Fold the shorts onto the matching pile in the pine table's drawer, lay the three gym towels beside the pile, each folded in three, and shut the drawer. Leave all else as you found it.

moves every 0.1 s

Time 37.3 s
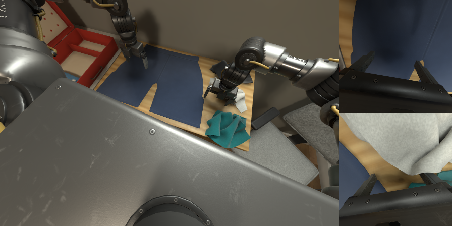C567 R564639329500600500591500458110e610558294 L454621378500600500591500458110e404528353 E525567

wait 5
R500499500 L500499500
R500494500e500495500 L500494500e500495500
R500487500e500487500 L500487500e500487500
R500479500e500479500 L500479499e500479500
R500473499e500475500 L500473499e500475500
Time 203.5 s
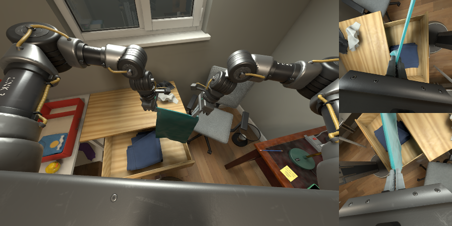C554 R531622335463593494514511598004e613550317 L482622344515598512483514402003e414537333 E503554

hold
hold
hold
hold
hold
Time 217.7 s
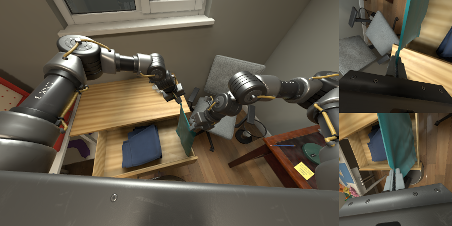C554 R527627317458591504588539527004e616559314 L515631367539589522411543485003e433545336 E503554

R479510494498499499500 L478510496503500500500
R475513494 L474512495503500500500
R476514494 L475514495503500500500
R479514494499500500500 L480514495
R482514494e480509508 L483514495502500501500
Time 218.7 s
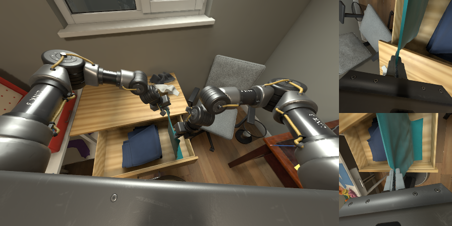C554 R508641313459591501588539526004e597570321 L496645362539588528410543488003e415554333 E503554

R485518495 L485518497e490508497
R485519496499499500500 L486518497502500500500e489513496
R485519496 L486518497502500501500
R486520496499500499500 L486519497
R486521495 L487521497502500500500
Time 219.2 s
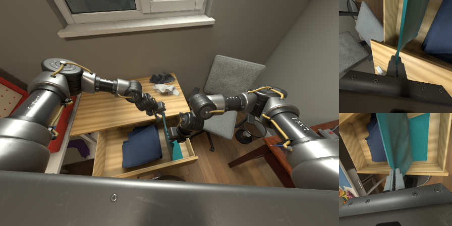C554 R500650311460592500589539526004e589579322 L489655360538588530410542489003e410560332 E503554

R487521496499500500500 L487521497502500500500
R490518497 L490517498
R493513497 L494512499
R497507498 L497506500
L499502500501500500500
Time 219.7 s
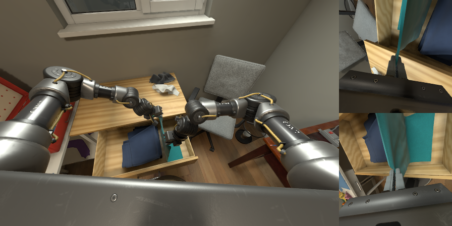C554 R497657310460592499588539526004e584585320 L485661360538587532410543490003e406566330 E503554

hold
hold
hold
hold
hold
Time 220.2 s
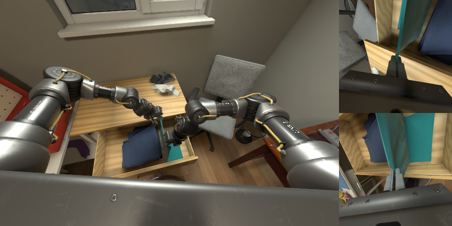C554 R497657310460592500588539526004e585585320 L485661360538587532410543490003e406566330 E503554

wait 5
R504502500 L504502501
R508505501499500499500 L508505502
R514509502 L514509503501500501500
R517512504499500499500 L517511504502500501500
R519514504499500498500 L518513505
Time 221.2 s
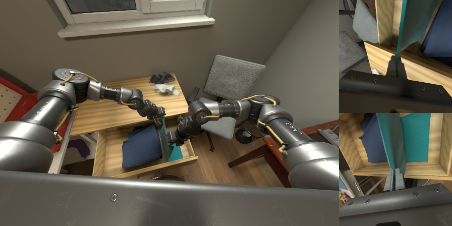C554 R501660311461592499589538525004e589587318 L490665361537587533410542490003e412569331 E503554

R519515503 L518513505502500500500
R518515503e514503494 L517513504e521510502
R517514503499500498500 L517514504502500500500
R517514504 L517514504
R516516503499500498500 L516515504502501501500
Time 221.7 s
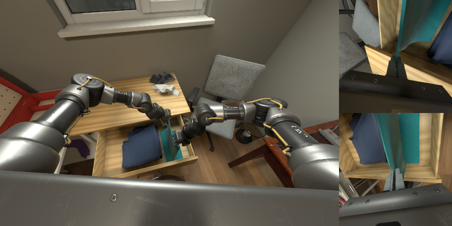C554 R510668313464593498590536525004e595588316 L499672363537586535410542491003e422575331 E503554

R516517503 L515515504502500501500
R516517503500500498500 L515516504502500500500
R515517504500500498500 L515516504502500500500
R515517503500500498500 L514517504502500501500
R515518503499500498500 L514517503503500500500
